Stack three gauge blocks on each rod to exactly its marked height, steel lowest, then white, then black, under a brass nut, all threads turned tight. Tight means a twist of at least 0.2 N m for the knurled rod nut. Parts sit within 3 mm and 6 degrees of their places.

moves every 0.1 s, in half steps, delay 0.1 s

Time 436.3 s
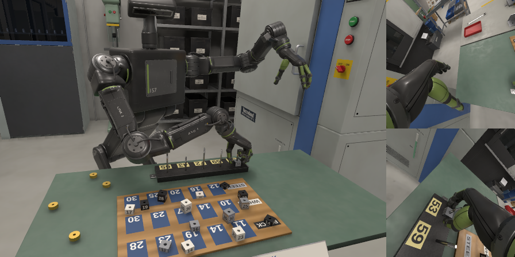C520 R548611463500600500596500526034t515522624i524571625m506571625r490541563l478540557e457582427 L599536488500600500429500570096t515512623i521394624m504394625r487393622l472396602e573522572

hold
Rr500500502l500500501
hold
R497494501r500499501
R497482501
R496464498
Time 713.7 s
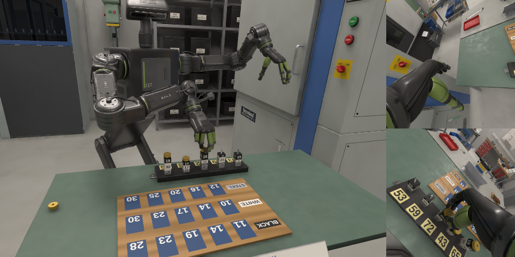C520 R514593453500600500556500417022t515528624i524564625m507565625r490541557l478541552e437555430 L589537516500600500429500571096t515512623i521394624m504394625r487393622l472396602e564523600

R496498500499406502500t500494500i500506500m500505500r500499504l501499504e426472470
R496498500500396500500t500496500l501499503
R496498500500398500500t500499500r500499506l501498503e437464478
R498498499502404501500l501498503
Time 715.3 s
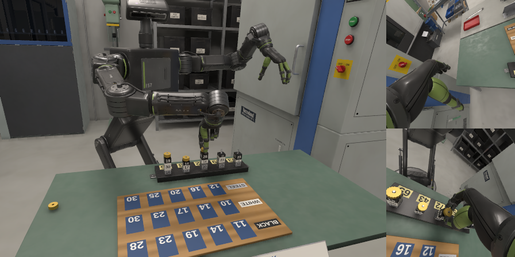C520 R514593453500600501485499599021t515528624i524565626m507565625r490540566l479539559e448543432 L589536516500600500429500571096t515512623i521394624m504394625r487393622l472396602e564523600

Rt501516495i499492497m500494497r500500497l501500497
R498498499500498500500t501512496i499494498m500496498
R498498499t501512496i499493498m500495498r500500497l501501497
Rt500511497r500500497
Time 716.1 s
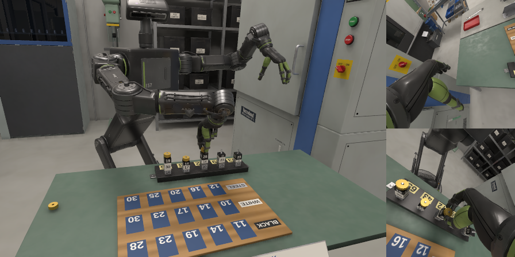C520 R514593453500600499476500597018t515530624i524563625m506564624r490540560l479540554e450543433 L589536516500600500429500571096t515512623i521394624m504394625r487393622l472396602e564523600

R496500498500600500500t503513496i499493498l500501498
R496500500501610498500t503514496m500494498r500501498
R497500501501610498500t503514496i498492498m500493498l500501499e407494472
R497500501501600498500i498492498r499501499l500501499
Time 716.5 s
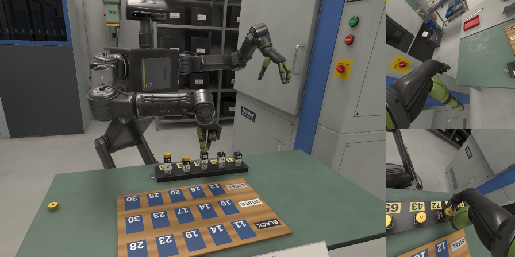C520 R513593453499600499543501590018t513531624i524563625m506564625r490541558l478541552e432546426 L589536516500600500429500571096t515512623i521394624m504394625r487393622l472396602e564523600

R497500501501588498500t503513497
R498500499500584500500e461500494
R498500499500584500500t504511497i499493498m500494498r500501499e479522503
R498502499500586500500t503510497i499494498m500495498e490532506
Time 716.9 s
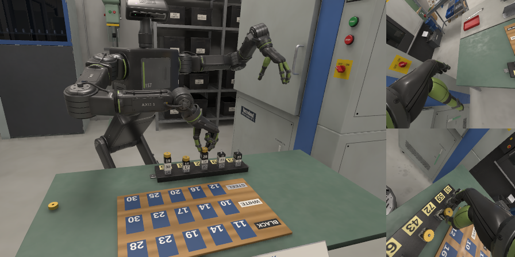C520 R513593453500600500594500535018t514530624i524563625m506564625r490542557l478542551e418545423 L589536516500600500429500571096t515512623i521394624m504394625r487393622l472396602e564523600

R498500499500590500500t503509498i499495499m500496499r500501499
R498500499500594500500
R498500499500600500500
R500500500500606500500t502509498
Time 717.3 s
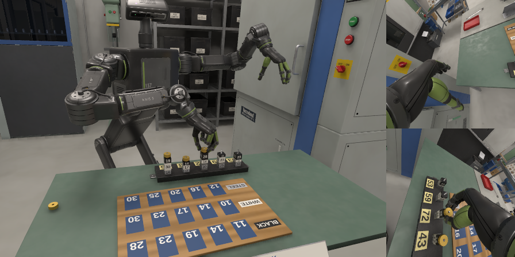C520 R513593453500600500597501478019t515530624i524563626m506564625r490543556l478542551e421549424 L589536516500600500429500571096t515512623i521394624m504394625r487393622l472396602e564523600

R500500500498600499500t501505499i499497499m500498499
R500500500498580499500t500501500i500501500m500500499
R498500499500544500500t501498500i500503500m500502500
R498498499499494502500t501497500i500505500m500504500
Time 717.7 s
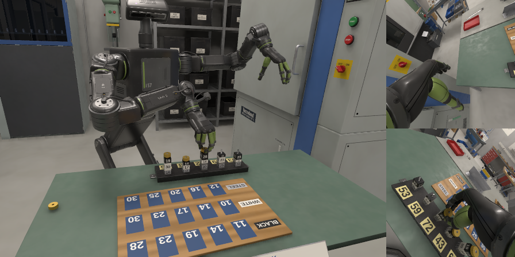C520 R514593453501600500560500420020t514528624i524563625m507564625r490543556l478542551e435555430 L589536516500600500429500571096t515512623i521394624m504394625r487393622l472396602e564523600

R496498498499448502500t501493500i500509500m500508501r500499502l500499501e459480480
R496500500499412502500t501493500i500507500r500499504l500498504
R496500500499396502500t501496500m500504500l501497504
R496498500500396500500r500499506l501499505e435466477
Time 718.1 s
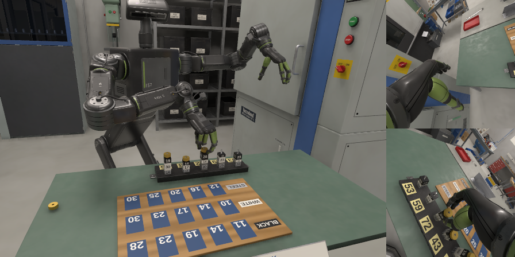C520 R514594453500600500581500442033t515522625i524571626m507571625r490542558l478541552e428553427 L589536516500600500429500571096t515512623i521394624m504394625r487393622l472396602e564523600

R497496501502402501500t500501500e456456481
R498496499502408501500r500499505l500500503
R499496497501414498500r500500502l500499502
R498496499501416498500r500500502l500500502
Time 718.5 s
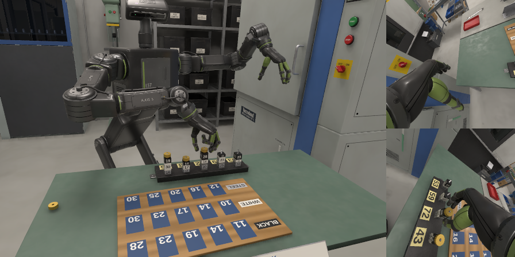C520 R513594453499600499598501519035t515522624i524572626m507572625r490540564l478539557e419544423 L589536516500600500429500571096t515512623i521394624m504394625r487393622l472396602e564523600

R498496499503416499500
R499496502503414499500t500504500i500496500m500497500r500500501
R499498502500406500500t500505500i500494500m500495500
R498498499500396500500t500505500
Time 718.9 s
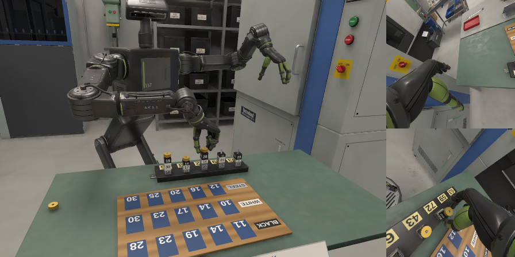C520 R513594453499600500567500574032t515523625i524570626m507570625r490540566l478539559e428546425 L589536516500600500429500571096t515512623i521394624m504394625r487393622l472396602e564523600

R498498499501390498500t500505500i500494500m500495500
R499498502501390498500t500505500m500495500e603484535
R499498502498406499500t500503499i499498499m500499499
R498496499498432499500t500509497i499496498m500497498r500500498l501500499
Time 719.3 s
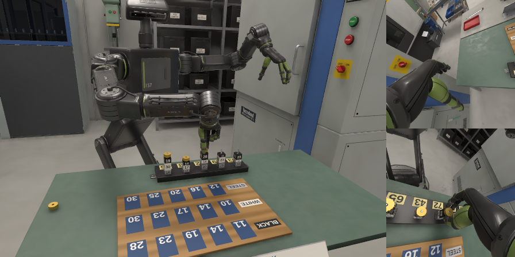C520 R514594453500600501494499600021t515528625i524565626m507565625r490540566l478539559e447544432 L589537516500600500429500571096t515512623i521394624m504394625r487393622l472396602e564523600

R496498500500476500500t501515495i499493497m499496497r500500497l501500497
R496498500499520502500t501516495i499492498m499494498
R496498500498554499500t501516495m500494498r500500497
R496496500498576499500t501513496i499494499l500500498e433508469
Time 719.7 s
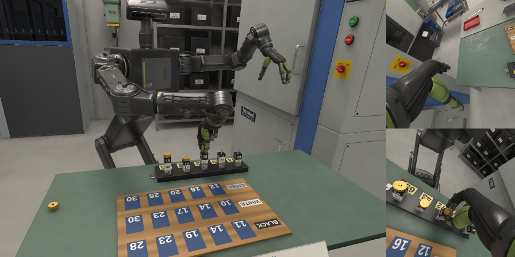C520 R514594452500600500482500598018t515530624i524564625m506564624r490540563l479539557e448544432 L589537516500600500429500571096t515512623i521394624m504394625r487393622l472396602e564523600

R497496501500572500500t502505499i500498499m500498499r500500499l500500499
R497498501501556498500t502499500i500501499m500500499r500500501l500500501
R497498501501532498500t502497500i500503500m499502500r500500502
R497498501500514500500t502495500i500505500m500505500
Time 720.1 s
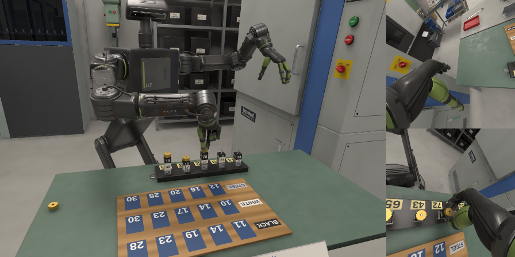C520 R513594453500600500530500595020t513530624i524564625m506565624r490540562l479540556e436546427 L589536516500600500429500571096t515512623i521394624m504394625r487393622l472396602e564523600

R498498499500514500500
R498500499500522500500t501497500i500503500m500502500
R496500500500538500500t500497500i500503500m500502500r500500501l500500501
R496498500500552500500i500503501m500502501r500500502l500500502e457494488
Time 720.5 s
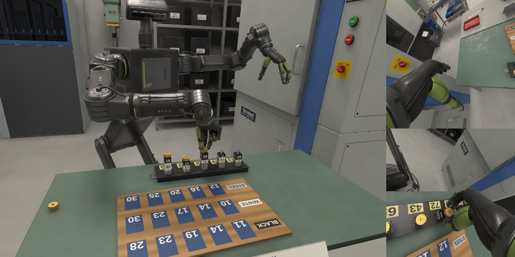C520 R513594453500600500543500590029t515525624i524569625m506569624r490540563l479539557e432546426 L589537516500600500429500571096t515512623i521394624m504394625r487393622l472396602e564523600

R497498501501550498500t500498501
R499496502501538498500
R497498501500522500500r500500501l500500501
Rt500499500
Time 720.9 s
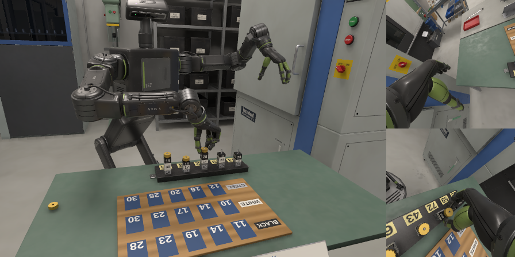C520 R513594453500600500571500570034t515522624i524572626m506571625r490540565l478539559e424545424 L589536516500600500429500571096t515512623i521394624m504394625r487393622l472396602e564523600

Rm500501500
hold
hold
R499498502501506498500
R499496502501512498500t500504500i499496500m500497500
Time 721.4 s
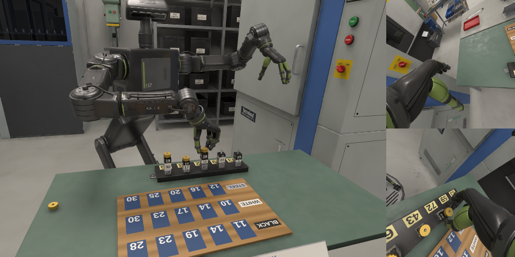C520 R513594453500600500574500567035t515521624i524572626m506572625r490540566l478539559e423545424 L589536516500600500429500571096t515512623i521394624m504394625r487393622l472396602e564523600

R497496501500512500500t500512500i500487500m500489500
R497498501500510500500t500512500i500487500m500489500
R498500499t500510500i500493500m500490500
Rt501504499i499496499m500499500
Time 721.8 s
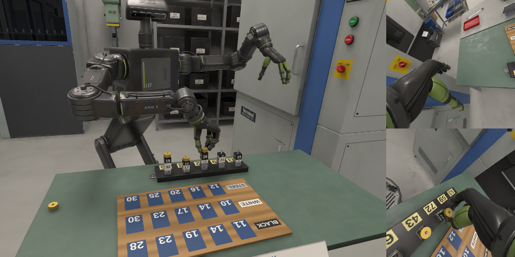C520 R513593453500600500579500561020t515528625i524563626m506564625r490540566l478539559e422545424 L589536516500600500429500571096t515512623i521394624m504394625r487393622l472396602e564523600

Rt502518494i498490496m500494496r500500498l501500499
R498502499t503529488i497484494m499488494r500500497l501500497
R498502499500512500500t503529488m499487494
R498500499498530499500t503531487i497484494m499487494r500500497
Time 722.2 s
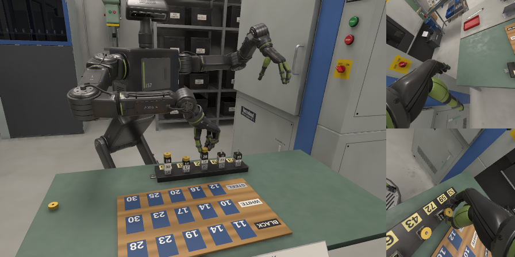C520 R513593453500600500579500561017t515530625i525561626m506563625r490540564l479539558e422545424 L589536516500600500429500571096t515512623i521394624m504394625r487393622l472396602e564523600

R498500499498538499500t503531487i496483494m500486494r500500497l501500498
R498500499500540500500i496483493l501500498
R498500499500540500500t506530488r500500497l500500498e488490497
R496500498500538500500t507528488i497484494m500487494l500500498
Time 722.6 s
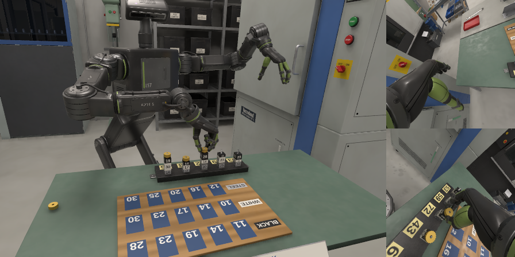C520 R513594453500600500592500540016t512531624i524561626m506563625r490540561l479539555e419544423 L589536516500600500429500571096t515512623i521394624m504394625r487393622l472396602e564523600

R497500496500526500500t508528489r500500497l500500498
Rt508527490i497486495l500501498
Rt509526490m500488495r500501498l500501498
hold
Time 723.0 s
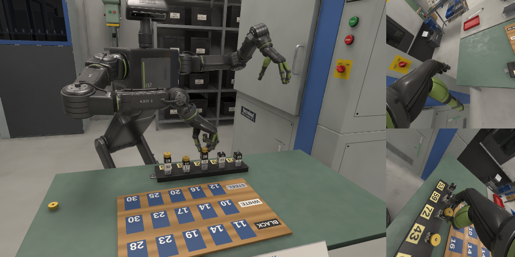C520 R513594453500600500598500522016t511531624i525561625m506563625r491540558l479540553e418543423 L589536516500600500429500571096t515512623i521394624m504394625r487393622l472396602e564523600

R496500498500502500500t509525490r499501499l500501499
R496500498500514500500
R496500498500528500500
R497500501498538499500m499488495r500502499
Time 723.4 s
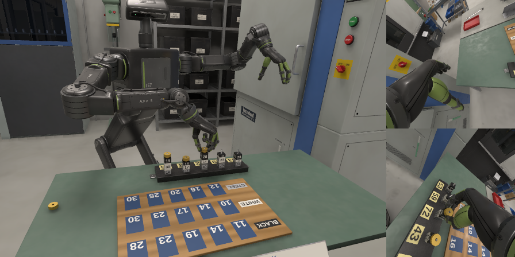C520 R513594453500600500599500515016t513531624i526561626m507563625r490541557l478541551e418543423 L589536516500600500429500571096t515512623i521394624m504394625r487393622l472396602e564523600

R497500501498540499500
R498498499500526500500
R498498499500510500500t508526490
hold
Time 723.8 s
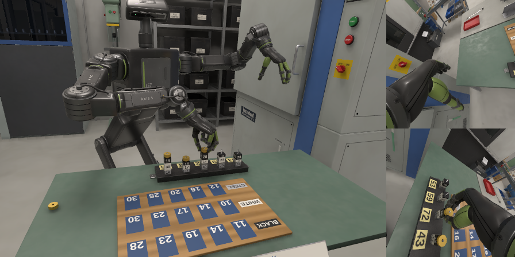C520 R513594453500600500600500494016t513531624i526561626m506563625r490543556l478541551e419545423 L589536516500600500429500571096t515512623i521394624m504394625r487393622l472396602e564523600

hold
R498500499500518500500
R498500499500534500500
R498500499500538500500
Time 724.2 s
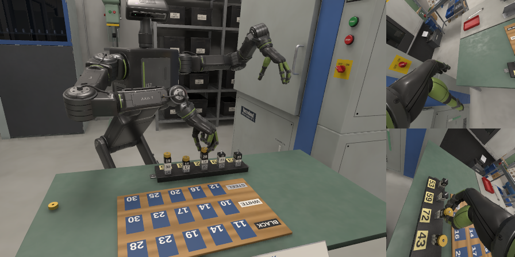C520 R513594453500600500599500488016t514531624i526561626m506563625r490543556l478541551e419545423 L589536516500600500429500571096t515512623i521394624m504394625r487393622l472396602e564523600

R497500501500536500500t509526490i496485494
R498498499500524500500
hold
hold
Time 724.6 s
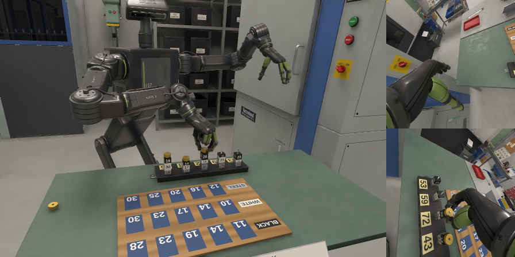C520 R513594454500600500594500465016t513531624i525560625m506564625r490543556l478541551e423548424 L589536516500600500429500571096t515512623i521394624m504394625r487393622l472396602e564523600

R498498499500518500500
R497500501500534500500t510527489m499487494
R497500501500540500500e530502506
R497498501500538500500
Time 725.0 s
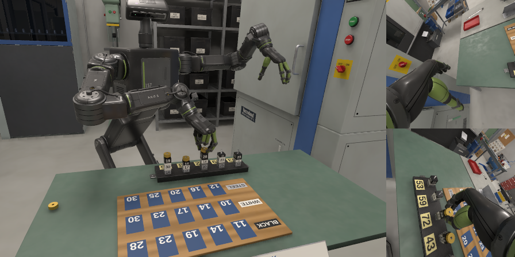C520 R513594454500600500588500453016t513531624i525560625m506564625r490543556l478541551e425549425 L589536516500600500429500571096t515512623i521394624m504394625r487393622l472396602e564523600

R498498499500524500500
Rt511527489i495485494m499486494
Rt504526489m500484493
Rt496520491i497486494m500483492
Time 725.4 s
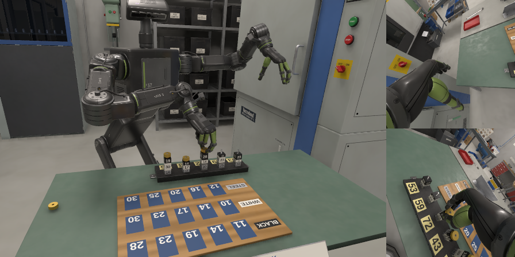C520 R514594454500600500579500438005t527540621i523558624m505563625r490543556l478541551e430549426 L590537516500600500429500571096t515512623i521394624m504394625r487393622l472396602e564523600

R495498502500500500500t492513494i498489495m500488494
Rt491508496m499489495
Rt492511496i498489496m499487495
R491496500i498488496
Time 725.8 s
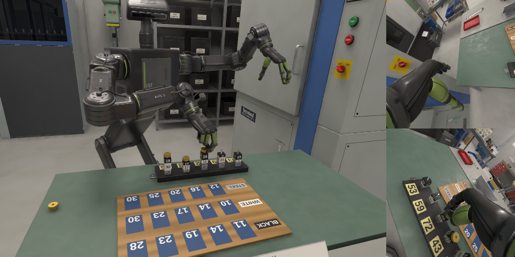C520 R515594454501600500578499438000t527549618i522555624m505561624r490543556l478541551e430549426 L589537516500600500429500571096t515512623i521394624m504394625r487393622l472396602e564523600

Rt496510496
R489496499t494503499i499492497m501491496r500500501l500500501
R487498496t492488503i501505500m501501499r500499504l501499503
Rt490474505i501514501m501509500r500498508l501498507
Rt489470506i501515502m501511501r500499505l500499504
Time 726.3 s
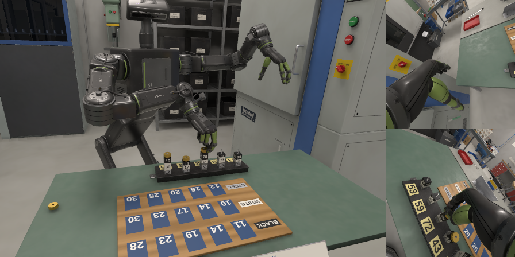C520 R515594454501600500578499438000t527549618i523556624m506561624r490542557l478541552e430549426 L590537516500600500429500571096t515512623i521394624m504394625r487393622l472396602e564523600

Rt488466506i500515501m501510501
R488506497t486470504i500507500m500504501r500500502l500500502
Rt492490501i500502500l500500502
Rt498503500
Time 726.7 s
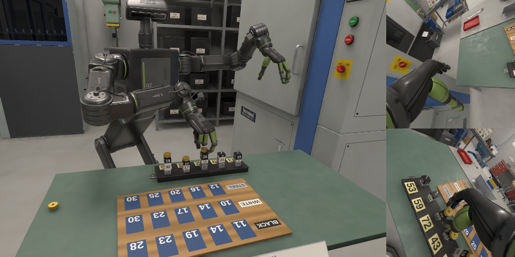C520 R513594453501600500578499437041t516516624i524573626m507573625r490541563l478540557e429549426 L589536516500600500429500571096t515512623i521394624m504394625r487393622l472396602e564523600

Rt502509500i500499500r500500502l500500501
R499498502
Rr500499501
R498498499
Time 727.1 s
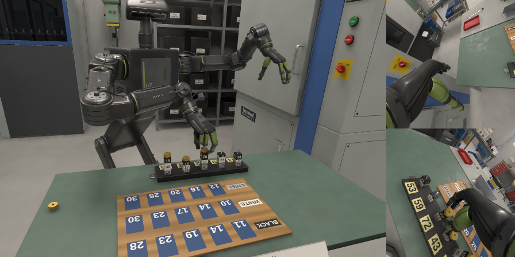C520 R513594453500600500578500438037t515520624i524572626m506572625r490541565l478540559e429549426 L589537516500600500429500571096t515512623i521394624m504394625r487393622l472396602e564523600

Rl501499501
R498498499500498500500
R498498499500484500500
R498498499500464500500
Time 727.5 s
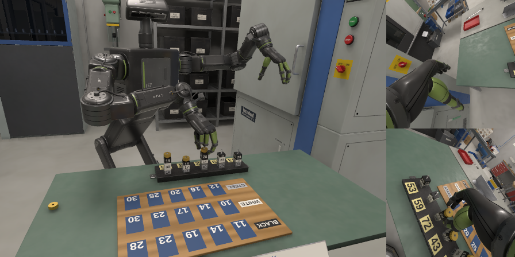C520 R514594453500600500579500438036t515521624i524572626m506572625r490540566l479539560e429549426 L589536516500600500429500571096t515512623i521394624m504394625r487393622l472396602e564523600

R496498498499440502500
R496498498499420502500
R496498500500412500500e460470487
R497498501503414499500e477460489
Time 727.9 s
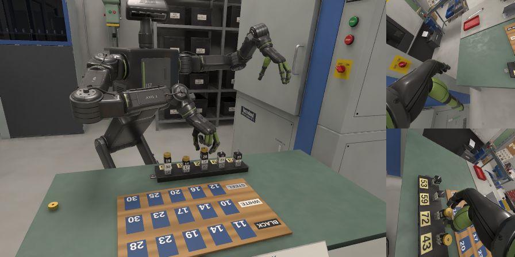C520 R513594453499600499599501484036t515521624i524572626m506572625r490540566l479539560e420544423 L589536516500600500429500571096t515512623i521394624m504394625r487393622l472396602e564523600

R498496499503418499500
R498496499501420498500
R498498499501424498500
R499498502500436500500
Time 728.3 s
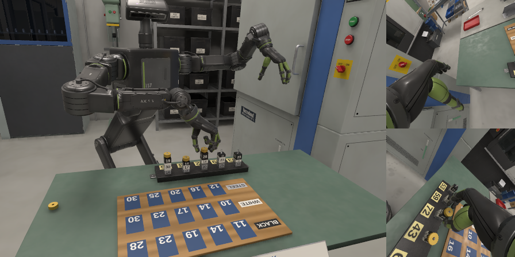C520 R513594453500600500590500543036t515521624i524572626m506572625r490540566l479539560e420541423 L589536516500600500429500571096t515512623i521394624m504394625r487393622l472396602e564523600

R499498502500450500500
R497496501500472500500
R497498501
hold
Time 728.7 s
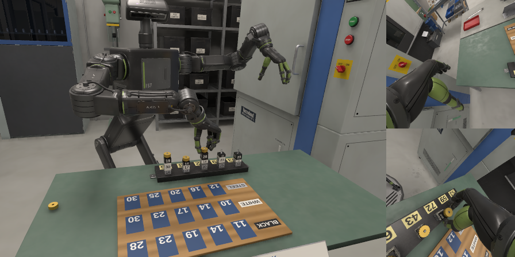C520 R514594453500600500574500568036t515521624i524572626m506572625r490540566l479539560e424542423 L589537516500600500429500571096t515512623i521394624m504394625r487393622l472396602e564523600

hold
R496496498500488500500
R496494498501476498500t500505500i500493500m500494500
R498496499501478498500t500511500i500487500m500488500
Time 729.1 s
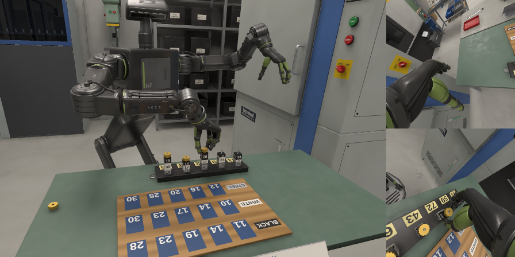C520 R513593453500600500569500572035t515521624i524572626m506572625r490540566l479539560e425542423 L589536516500600500429500571096t515512623i521394624m504394625r487393622l472396602e564523600

R497500501500484500500t500511500i500487500m500488500
R497500501t500510500i500493499m500494499
Rt500505498i499495498m500497498
Rt502519493i498489495m500492495r500501498l500501498
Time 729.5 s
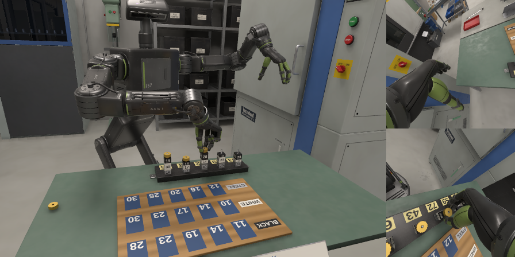C520 R514593453500600500562500579020t515528625i524563626m506563626r490540566l479539560e427543424 L589536516500600500429500571096t515512623i521394624m504394625r487393622l472396602e564523600

R496502498500502500500t503530487i497483493m499486493r500500497l501500497
R496500498500516500500t504533486i497481493m499485493
R496498500498532499500t504529488i497482494m500487494r500500497l501500497
R496498500498538499500t504522492i497485495m501491496r500500497e477486493
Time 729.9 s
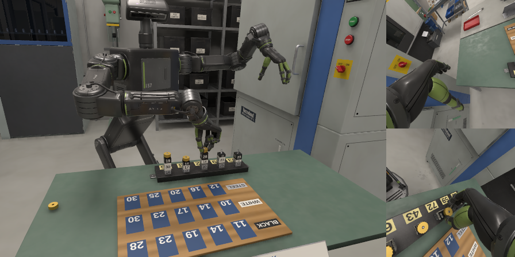C520 R514594452500600500568500573016t513531623i525563625m505561624r490540563l479539557e426543424 L589536516500600500429500571096t515512623i521394624m504394625r487393622l472396602e564523600

R496500500500536500500t506524491i497484495m500490496l500500497
R496500500500524500500t507527489i496483494m499487495r500500497l500500498
R496500498t508529487i496482493m499485493l500500498
Rt508530487m500484493r500501497l500501498
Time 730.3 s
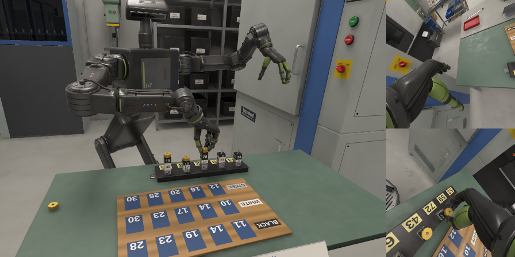C520 R513594453500600500582500557016t512531623i525562626m506563625r491540560l479539554e422541423 L589536516500600500429500571096t515512623i521394624m504394625r487393622l472396602e564523600

Rt509529488m500485493l500501498
R496498498500502500500
R496500498500516500500t509528489i496483494r499501499l500501499
R495500497500532500500
R495500497500540500500t509527489i497484494m499486494r499501499l500501499
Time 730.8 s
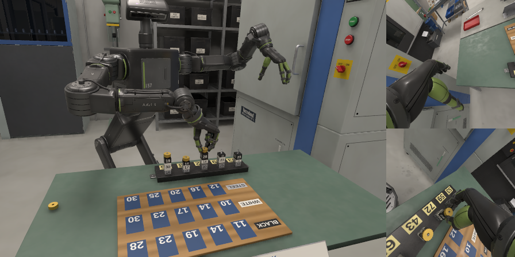C520 R513594453500600500586500551016t512531623i524562626m507563625r490541557l479541552e421541423 L589537516500600500429500571096t515512623i521394624m504394625r487393622l472396602e564523600

R497500496498538499500r500501499l500501499
R497500496498524499500t511526490
R497500496500510500500r500502499
hold
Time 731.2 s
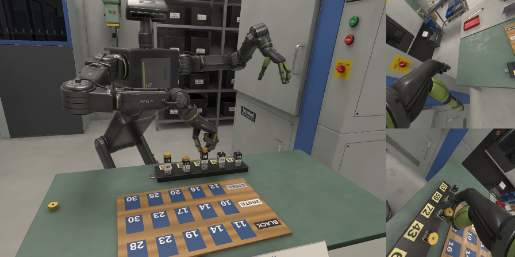C520 R513594453501600500595500532015t511531623i526560625m506564625r490542556l478542551e418540422 L589536516500600500429500571096t515512623i521394624m504394625r487393622l472396602e564523600

Rt513525490
hold
R496500498500510500500
R496500498500518500500
R496500498500520500500t514525490i495485494m499486494
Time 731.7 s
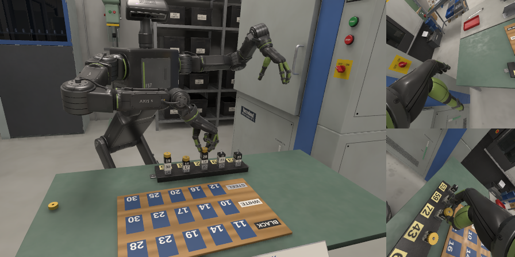C520 R513594453500600500596500529015t511531623i526561625m506563625r490543556l478542551e418540422 L589536516500600500429500571096t515512623i521394624m504394625r487393622l472396602e564523600

R496500498499520502500
R496498498497514501500t515525490m500487494
Ri495484493
R496500498500502500500
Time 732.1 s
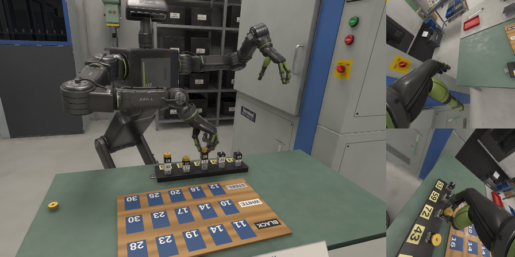C520 R513594453500600500599500517016t512531623i526561626m505563625r490543556l478542551e418540422 L589536516500600500429500571096t515512623i521394624m504394625r487393622l472396602e564523600

hold
R496498498t511520493i496486495m500490496
Rt503507498i499494498m500498499
Rt498499500i501499500m500503501
